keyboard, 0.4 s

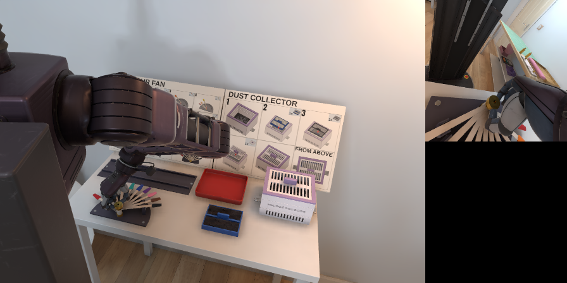R -255 686 676, 1 100 0, -75 1 -67, 10, tips 14 23 90, 15 53 90, 6 37 61, -8 34 54, -18 33 49. Base. Camera 722, 3 55 84, 100 -5 0

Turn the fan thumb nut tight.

> d2 e47 x10 thumb 2 6 -1 index 1 -5 -1 middle 0 0 -2 ring 0 0 -1 little 1 0 -2
